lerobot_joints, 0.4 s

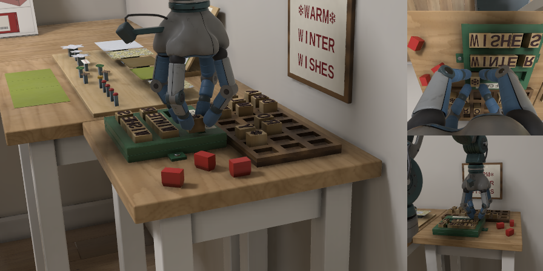R joints 40 -15 18 111 0 51 -65, 516 -258 53, 0 0 -100, 76 65 0, 30, tips 0 -24 157, 24 0 158, 0 25 158, -25 0 157. Torso joints 515. Base. Camera 155 -1108 337, 38 86 -33, 91 -41 -4
{"j1.pos": 39.6, "j2.pos": -14.6, "j3.pos": 18.1, "j4.pos": 110.6, "j5.pos": -0.2, "j6.pos": 51.3, "j7.pos": -65.3, "grip.pos": 19, "thumb_x.pos": 0.0, "thumb_y.pos": -24.4, "thumb_z.pos": 157.4, "index_x.pos": 24.3, "index_y.pos": 0.0, "index_z.pos": 157.6, "middle_x.pos": 0.0, "middle_y.pos": 24.6, "middle_z.pos": 157.6, "ring_x.pos": -24.7, "ring_y.pos": 0.0, "ring_z.pos": 157.3, "t1.pos": 515.3, "forward.pos": 0.0, "left.pos": 0.0, "turn_left.pos": 0.0}

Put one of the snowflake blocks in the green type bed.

{"j1.pos": 39.6, "j2.pos": -14.6, "j3.pos": 19.2, "j4.pos": 111.1, "j5.pos": -0.1, "j6.pos": 49.6, "j7.pos": -65.4, "grip.pos": 17, "thumb_x.pos": 0.0, "thumb_y.pos": -23.5, "thumb_z.pos": 157.1, "index_x.pos": 22.8, "index_y.pos": 0.0, "index_z.pos": 157.3, "middle_x.pos": 0.0, "middle_y.pos": 22.6, "middle_z.pos": 157.6, "ring_x.pos": -22.7, "ring_y.pos": 0.0, "ring_z.pos": 157.3, "t1.pos": 515.3, "forward.pos": 0.1, "left.pos": 0.0, "turn_left.pos": 0.0}
